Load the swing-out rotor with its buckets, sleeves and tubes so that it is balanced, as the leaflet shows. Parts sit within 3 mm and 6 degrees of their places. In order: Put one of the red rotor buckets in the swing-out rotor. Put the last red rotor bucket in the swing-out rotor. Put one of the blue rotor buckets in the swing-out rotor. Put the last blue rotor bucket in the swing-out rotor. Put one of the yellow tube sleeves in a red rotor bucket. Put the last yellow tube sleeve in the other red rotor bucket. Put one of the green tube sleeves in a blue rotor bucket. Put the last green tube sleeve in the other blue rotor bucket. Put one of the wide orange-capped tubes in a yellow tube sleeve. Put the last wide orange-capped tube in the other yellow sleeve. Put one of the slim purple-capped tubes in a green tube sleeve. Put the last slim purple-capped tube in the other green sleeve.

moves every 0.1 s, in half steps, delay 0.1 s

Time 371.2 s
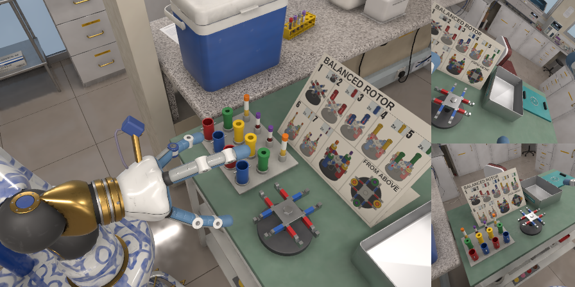C549 R491600324587525542545493411142t500418647i571541647m429541647e372588348

hold
Rt500506500i495497500m505497500
R500498500t500512500i490494500m510494500
Rt500511500i490494500m510494500
R500498500t500509499i491495499m509495499
Rt500506500i491495500m509495500
Rt500505500i490495500m510495500
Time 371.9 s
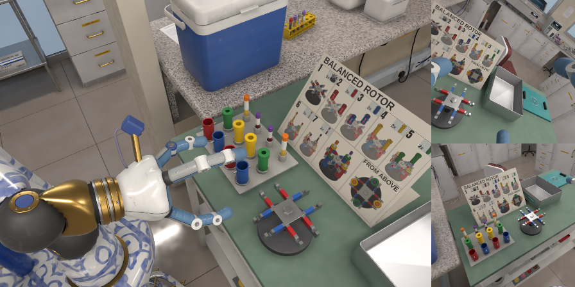C549 R491600324587525542545493411116t500433647i557533647m443533647e372588348

Rt500506500i490494500m510494500
Rt500507500i490494500m510494500
R502504499498500501500t500508500i490494500m510494500
R509516498488498505500t500508500i490494500m510494500
R520532496474492509500t500508500i490494500m510494500e517490480
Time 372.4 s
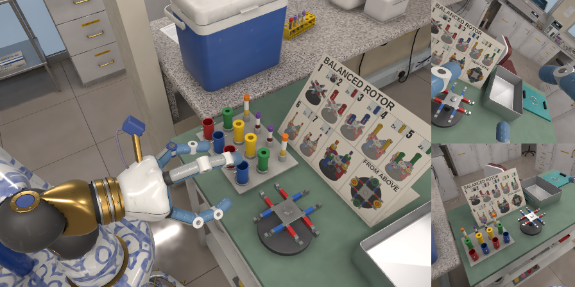C549 R491602324587528541545490411087t500443647i542524647m458524647e373587348

R531550493458488514500t500508500i496498500m504498500e527484466
R543566494442480518500t500509500i496497500m504497500e541478460
R556582517431464521500t500510500i497498500m503498500e562474454
R562600571432442525500t500502499i496498499m504498499e587472449
R557612628437424529500t500511498i483491495m517491495e607476457
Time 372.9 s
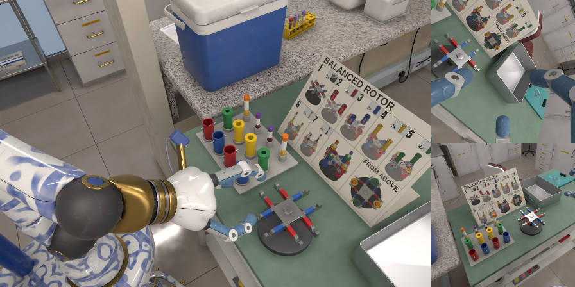C549 R504623330565564540573460445067t500456647i535520647m465520647e388581336

R541616663441412530500t500503500i499500500m501500500e621484474
R520616677442406526500t500509499i493496498m507496498
R500614680444404519500t500499501i508504502m492504502
R481610672450404514500
R466602661455408509500e600522562
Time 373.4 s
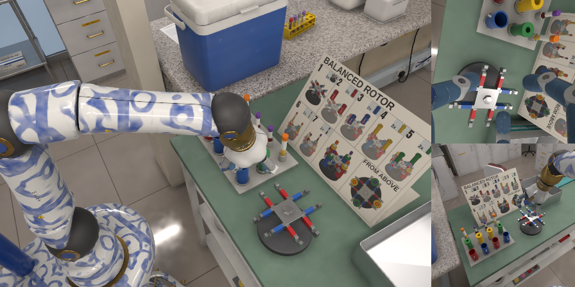C549 R507656377512595528586476544059t500461646i532518646m468518646e422580337

R458590646461416505500
R453578628466426500500
R454564603475440499500
R460546576484454499500
R473530548490470499500
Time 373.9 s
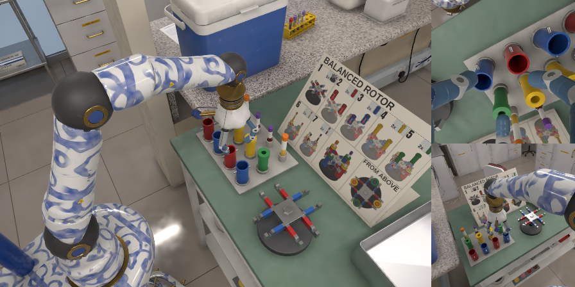C549 R495677408500600502540498592063t500460647i534520646m466520646e438588356

R487514523496486499500
hold
hold
hold
hold
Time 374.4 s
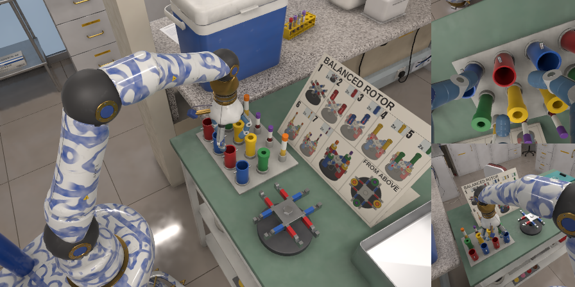C549 R493678411500600500534500594063t500460647i534520646m466520646e438589358

R504518501500502500500t500505500i496498500m504498500
R506538502
R506552502500502500500t500505500i496498500m504498500
R504554501t500505500i496498500m504498500
R502544501500502500500t500505500i496498500m504498500
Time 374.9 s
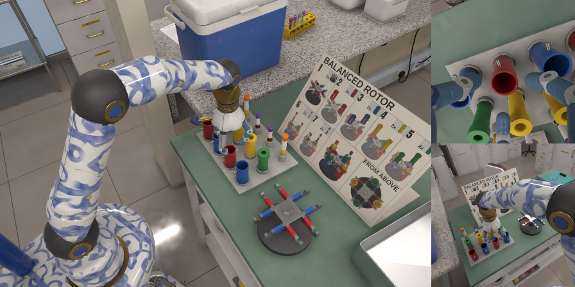C549 R495689412500600500536500593053t500466647i530517646m470517646e442591360

R500528500t500505500i496498500m504498500
R500514500t500505500i496498500m504498500
Rt500505500i496498500m504498500
Rt500505500i496498500m504498500
Rt500505500i496498500m504498500
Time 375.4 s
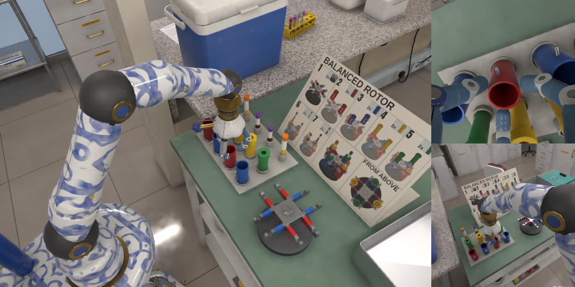C549 R495693412500600500536500593039t500474647i524514646m476514646e443592361

Rt500505500i496498500m504498500
Rt500499500i500499500m504498500
Rt500501500i499499500m500499500
Rt500505498i495496498m504497498
R500498500t500509497i491495497m506496497
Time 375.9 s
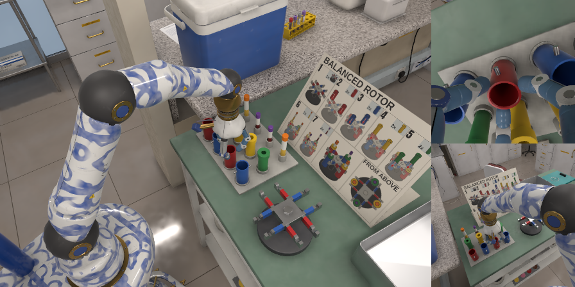C549 R495693412500600500536500593035t500476647i523513647m478513647e443592361

R500484500m507496497
R500466500
R501446496i492495497
R505432491501500498500
R513420479507500492500i491495496m508495497
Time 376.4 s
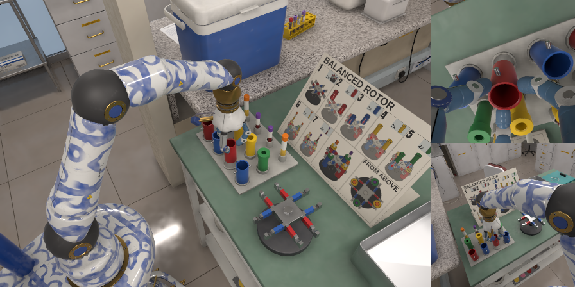C549 R495682411501600500536500593033t500477646i522513647m478513646e440590358

R522414463513500485500t500508497i490494496m509495496
R529424444515500479500t500509497i489493495m510494496
R539442432514500475500
R546462424512500474500
R550476417509500476500
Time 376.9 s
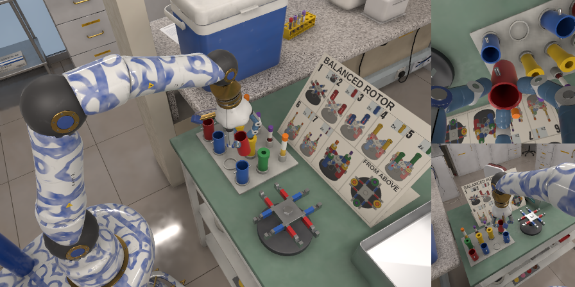C549 R505664396521597513534480592033t500477647i522513646m479512646e426582345

R551486413501502482500
R553494414495502488500
R553498416494502494500
R553498414492502498500
R555496414489502507500
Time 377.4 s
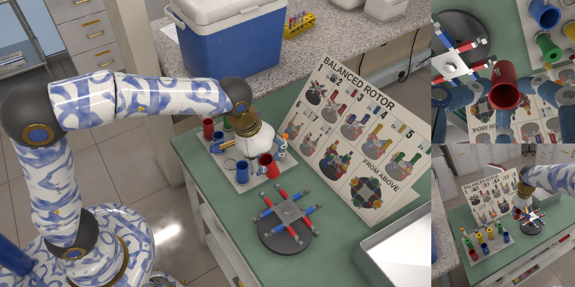C549 R519662371530595511533479592033t500477647i522513646m479512646e426581340

R555496416487500517500
R557500415486500525500
R555502414489502528500
R554504418492500527500
R547508427495500524500
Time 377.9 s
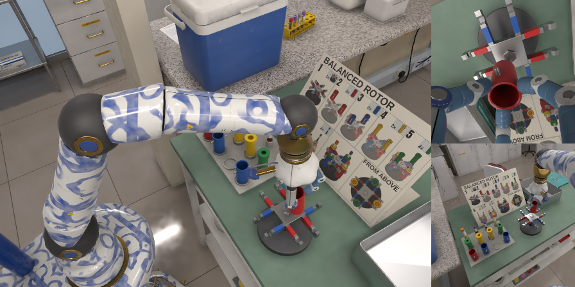C549 R534662347508600501535496593033t500477647i522513646m479512646e448590340

R533514445497500516500
R520516468498500508500
R508510488
R503502497
hold
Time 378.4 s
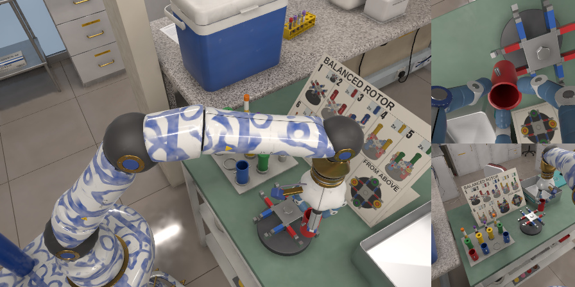C549 R539665339499600499536501593033t500477647i522513646m479512646e458596338

hold
R498508499500504500500
R496516499500508500500
R496518499
R498514499t500509496m511495496
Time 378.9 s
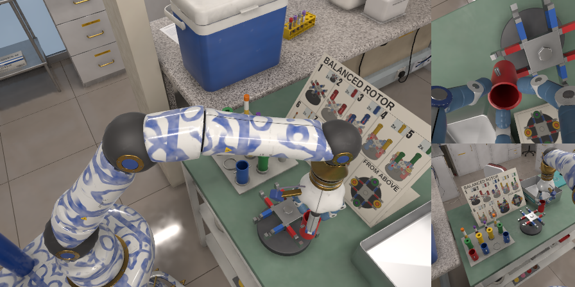C549 R538668339499600499539501592033t500477647i522513646m479512646e457596338

R500514500
R500518500
R500530500
R500540500
R500546500
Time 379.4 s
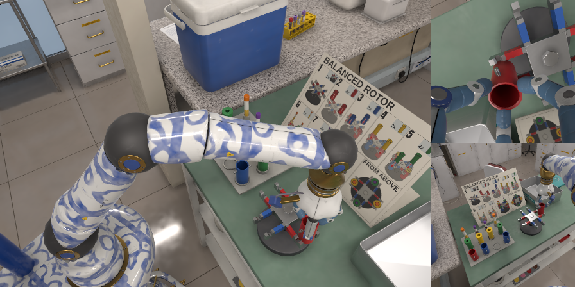C549 R538675339499600499539501592033t500478646i522513646m479513646e458597338

R500544500
R498532499
R498520499t500508497i488494496
R500514500
R500510500
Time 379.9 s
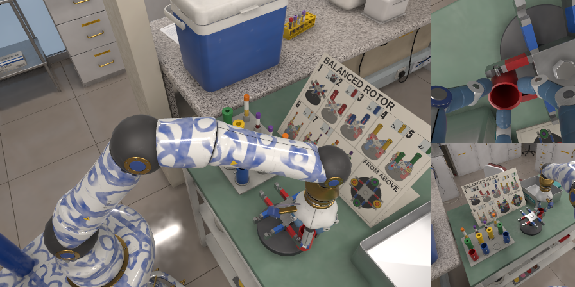C549 R538684339499600499539501592033t500478646i522514647m479513646e460598338

hold
R500500500
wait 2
Rt500506498i490495496m508495497
R500496500t500502499i497498499m503498499
R500484500t500499500i501500500m499500500
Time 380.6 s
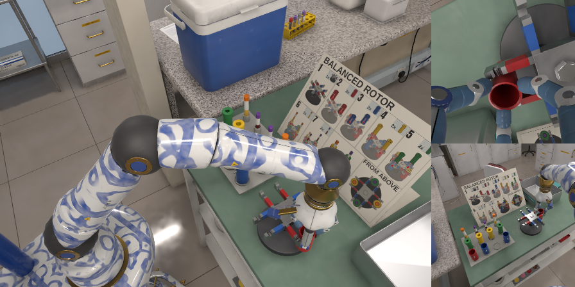C549 R538684339500600499539501592033t500478646i522514647m479513646e460598338

R498472501t500499500i501501500m499501500
R492464514501500498500t500498500i502501500m499501500
R482462530500500492500t500498500i502501500m498501500
R464474556503500484500t500493500i505503500m495503500
R452486577505500476500t500489500i507504500m492504500
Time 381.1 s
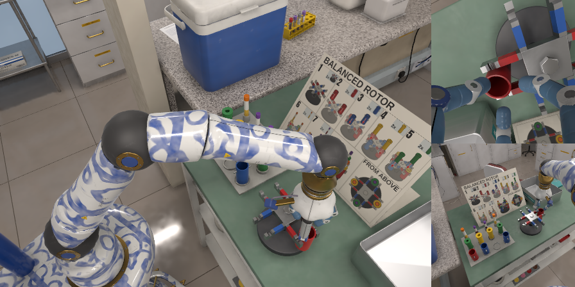C549 R535676344504600500539499592039t500474647i525515647m477514647e452592340

R445494586508498473500i506503500
R444500588511498472500
R444504588512500474500
R444506588512498481500
R446506588511498493500
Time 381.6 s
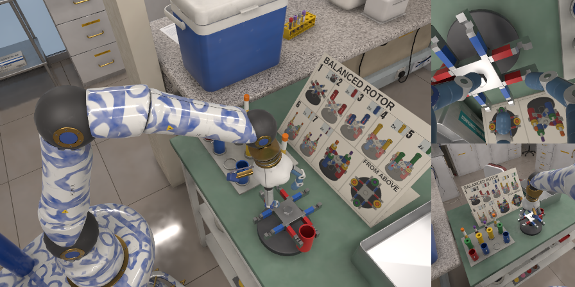C549 R521676368529595508536481592056t500464647i531518647m469518647e430583342

R449506587508498500500
R449506587507496504500
R447506586509496505500
R448506589509498505500
R449506587506498506500
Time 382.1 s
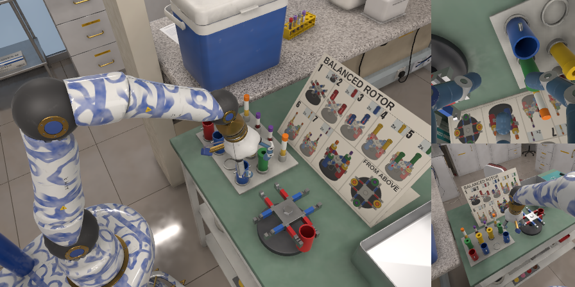C549 R507678393529594516534474591056t500464647i531518647m469518647e426582346

R449506587506496506500
R449506587506496508500
R448506589498498514500
R447506591490498520500
R449508591485498523500
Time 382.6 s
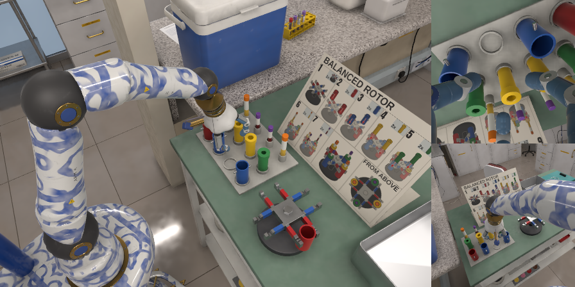C549 R492679417519596518534476591056t500464647i531518647m469518647e430585355

R450510589482498524500
R451512586482498519500
R455516578483500516500
R469520553489500509500
R485524529494500505500
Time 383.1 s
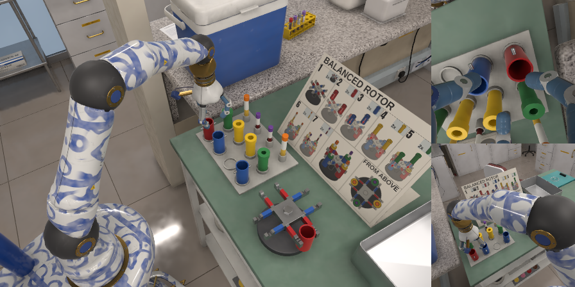C549 R479683440501600501536499593056t500464647i531518647m469518647e438596374

R493514510499500502500
hold
hold
hold
R502500501
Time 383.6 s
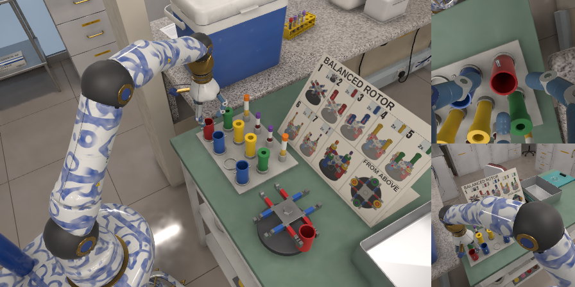C549 R478686442500600500536500593056t500464647i531518647m469518647e438597376

hold
hold
hold
hold
hold
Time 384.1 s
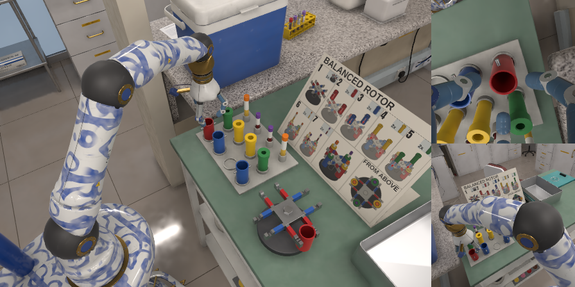C549 R478686443500600500536500593056t500464647i531518647m469518647e438597376

R500516500t500505500i495497500m504497500
R500532500
R500534500t500505500i495497500m504497500
R498526499t500505500i495497499m504498500
R498512499t500505500i495497500m504498500
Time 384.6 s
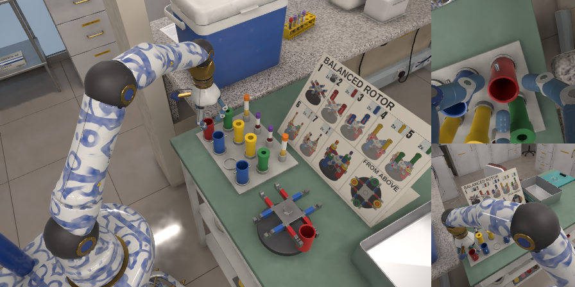C549 R478692443500600500536500593046t500469647i527516647m473515647e439599377

R500502500t500505500i495497500m504498500
Rt500505500i496497500m504498500
Rt500505500i495497500m504498500
Rt500500499i499499500m504498500
Rt500502499i497498498m502499499
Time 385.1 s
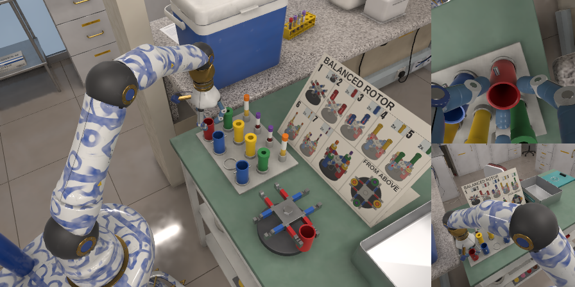C549 R478693443500600500536500593035t500475647i522513648m478513647e439599377

Rt500506497i492495496m506496497
Rt500510497i488494495m509495496
R500498500t500508498i491495497m507496497
R500484500t500507498
R501468498
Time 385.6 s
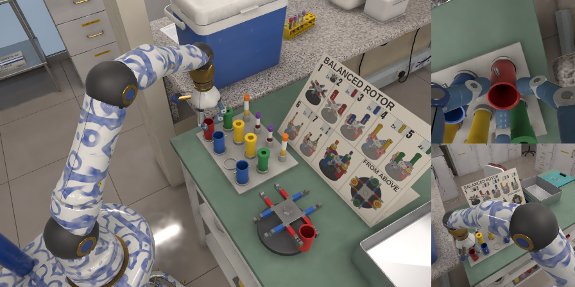C549 R478692443500600500536500593033t500476647i521513647m478513646e439599377

R501448496
R504432493502500499500i492494496m508495496
R513420479508500494500t500508497i491493495m509494496
R520414462516500490500t500509497i489492495m510494496
R529424444519500485500m511494496
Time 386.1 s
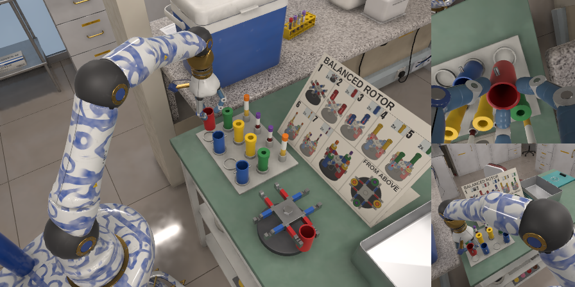C549 R480675439504600505536494593033t500476647i521512646m479512646e434591367

R537440432520500481500
R544458423519500479500t500509496
R548474418515502479500i489493495
R551486415507502483500
R553492416501502490500
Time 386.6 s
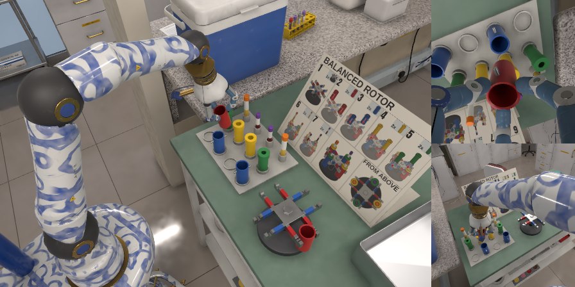C549 R492662419521595522533472590033t500476646i521512647m479513646e423582348

R553494416495502494500
R553496416490502497500
R553496416486502504500
R555496416481502513500m510493495
R557498417481500521500
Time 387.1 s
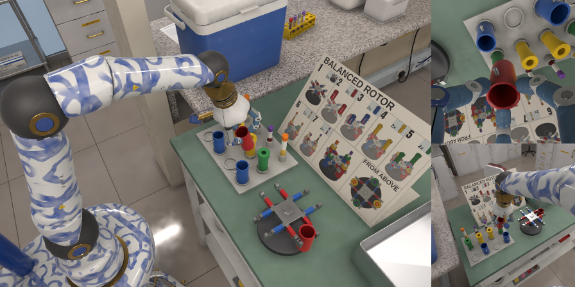C549 R506661395522596515534478592033t500476646i521512647m479513646e426582345

R556500419482500524500
R553504420485502523500
R547508427487502521500
R535512448492500514500
R522516469496500507500
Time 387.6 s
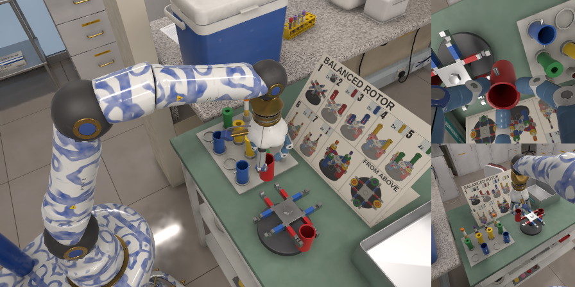C549 R519662374501600501537498593033t500476646i521512647m479512646e442588348

R508510486
R501502496498500499500
hold
hold
R500512500
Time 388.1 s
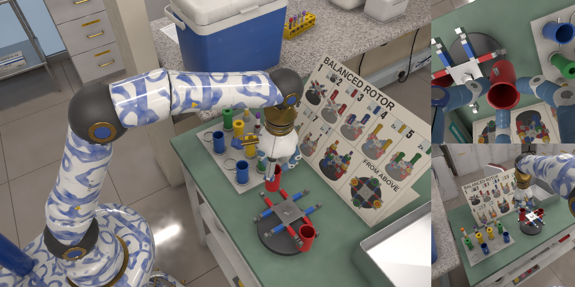C549 R521664371500600500536501593033t500476646i521512647m479512646e444589348

R498522499
R500520500
R500514500
R500516500
R499518502
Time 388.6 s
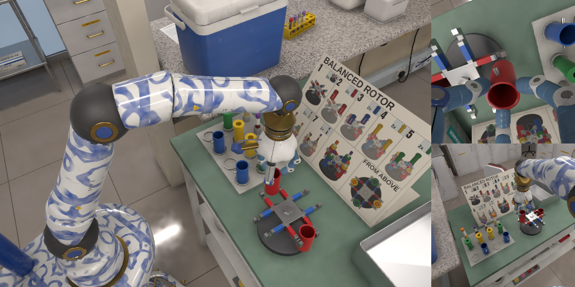C549 R521669371500600499536501593033t500476646i521512647m479512646e445589348

R499528502
R500540500
R501546498
R500544500
R500534500
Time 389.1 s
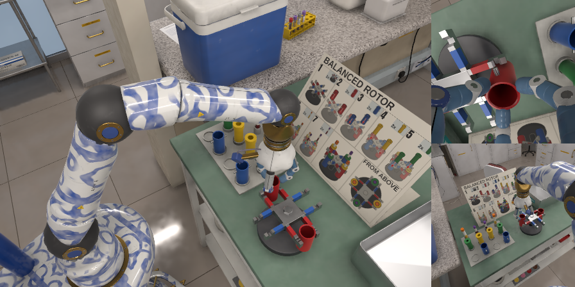C549 R521679371500600499536501593033t500476646i521512646m479512646e447591349

R500522500
R500512500
R500508500
hold
R500502500
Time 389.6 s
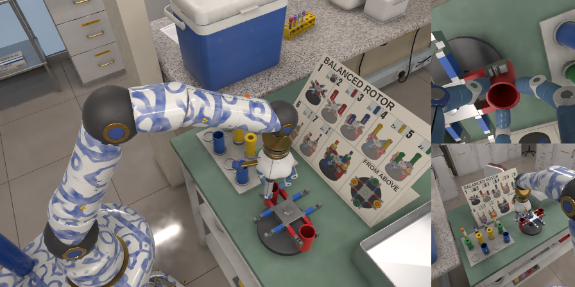C549 R521684371500600500536501593033t500476646i521512646m479512646e448592349

Rm509493496
hold
Rt500507498i492495497m507494497
Rt500502499i497498499m503498499
R500496500t500499500i501500500m500501500
R500486500t500499500i501501500m499501500
R498476501t500499500i502501500m499501500
R494466506t500498500i502501500m498501500
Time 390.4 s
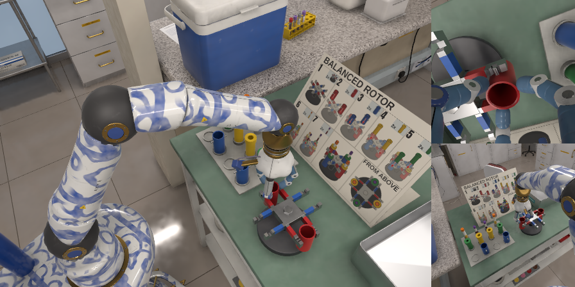C549 R521682371500600500536501593036t500474647i523513647m477513646e447591349

R489462515500498500500t500494500i505503500m495503500
R472478537500494500500t500491500i508505500m492505500
R457498560500490500500
R449510570500486500500
R449518572500484500500
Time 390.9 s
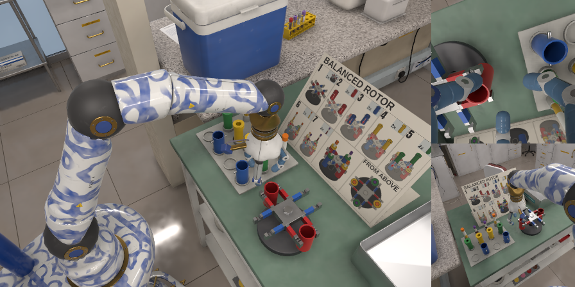C549 R512678383500600499530500596055t500464647i531517647m470518646e442589351

R453524567500484500500
R457528558502488501500
R471530539501492502500
R486528519
R494518505
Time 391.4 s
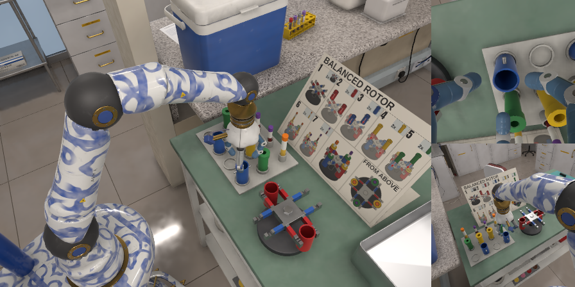C549 R503685396500600499520501598056t500464647i531518647m469518646e441589356

hold
R500498500
hold
hold
hold
R502516499501508498500t500505500i495497500m504498500
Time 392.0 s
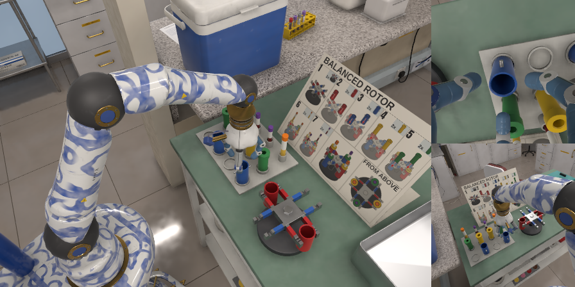C549 R503686396500600500520500598056t500464647i531518647m469518646e441589356

R504532499501514498500
R502532501500512500500t500505500m504498500
R500524500t500505500i495497500m504498500
R500514500t500505500i495497500m504498500
Rt500505500i495497500m504498500
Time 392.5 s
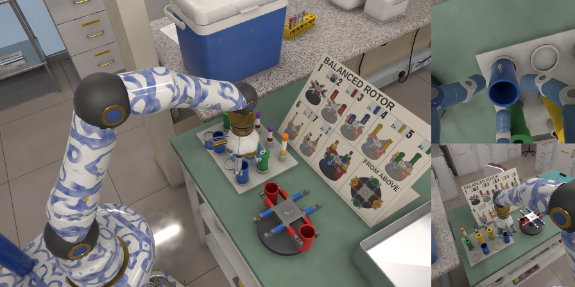C549 R503693396500600500528500596043t500471647i525514647m474515646e443591358

Rt500505500i495497500m504497500
Rt500505500i498499500m504497500
Rt500500499i500500499m504497500
Rt500502499i496498498m501499499
Rt500506498i491495497m505497498
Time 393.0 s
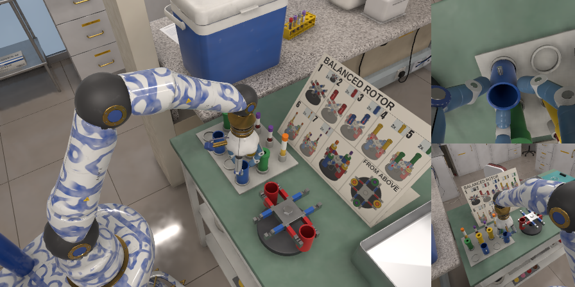C549 R503693396500600500528500596035t500474647i523513647m478513647e443591358

Rt500508498i490494497m507496497
R500496500i491494497
R500482500
R501464498
R499444496500502500500i492493496
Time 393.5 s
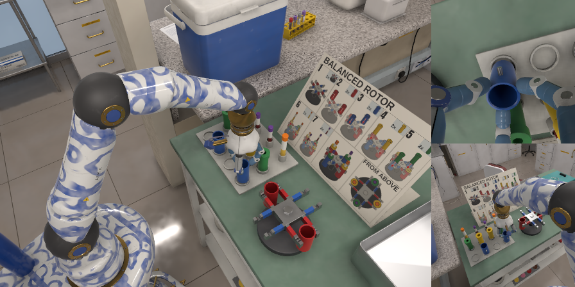C549 R503689396500600500528500596033t500476647i521513647m478513646e442590357

R500430492500508500500
R503428484500520500500t500508497i490492496m509495497
R506436479500532500500t500509496i489492495m510495496
R508448475499536502500t500510496
R507456471499536502500
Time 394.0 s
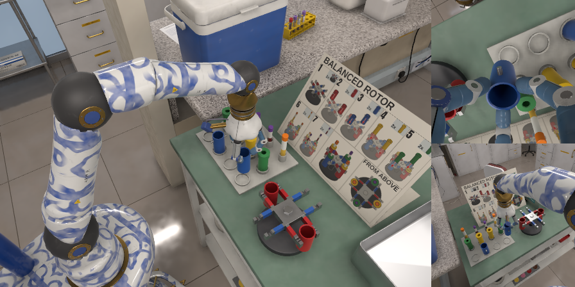C549 R504671392500600500548500588033t500476647i521512647m479513646e436586352

R507464464500536500500i488492495m510494496
R509468463500538500500
R510476461499538502500
R510482461500536500500
R508486459500536500500
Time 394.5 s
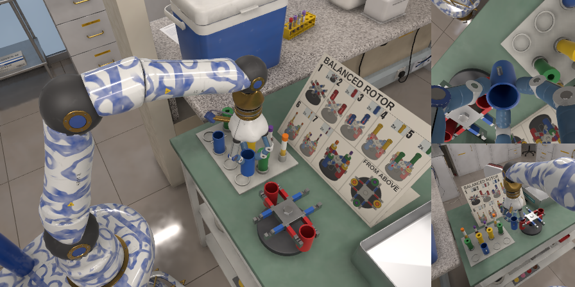C549 R506664381500600501575499566033t500476647i521512647m479513646e433585349

R508488459498536501500
R510492459498536501500
R510494459500538500500
R509496457500538500500
R509498457500536500500
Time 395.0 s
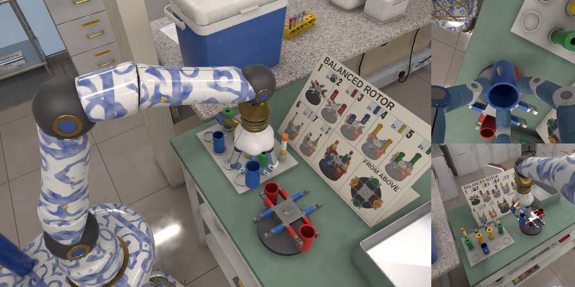C549 R509661370500600500594500535033t500476647i521512647m479513646e432584346

R509498457500536500500
R510498453498536499500
R511498451498536501500
R511500449499536502500
R512502447500536500500
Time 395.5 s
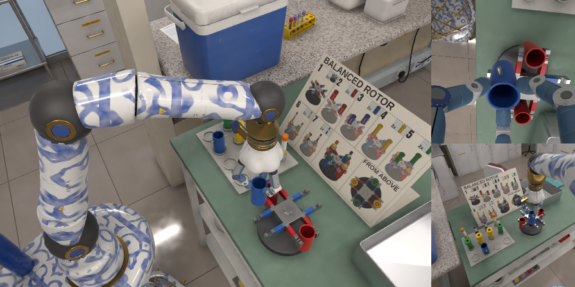C549 R512661357499600500600501500033t500476647i521512647m479513646e433584344

R512504447500534500500
R508512459500524500500
R506516473498514499500
R502510486498506499500
hold
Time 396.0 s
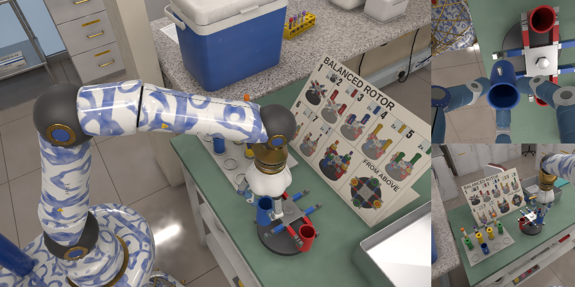C549 R514664347499600500598501480033t500476647i521512647m479513646e434584343

hold
Ri489491494m510494495
R500500500
R501510498501502498500
R501520496
R501518498
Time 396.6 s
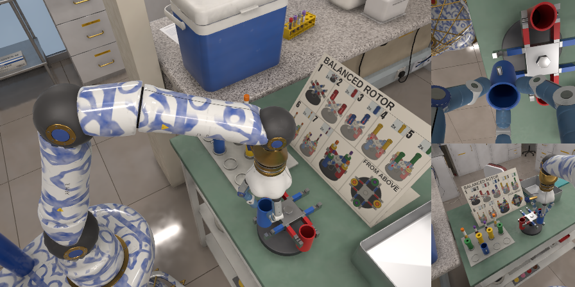C549 R514666346500600500598500480033t500476647i521512647m479512646e435584343

R500514500
R500514500
R500518500
R500530500
R500542500
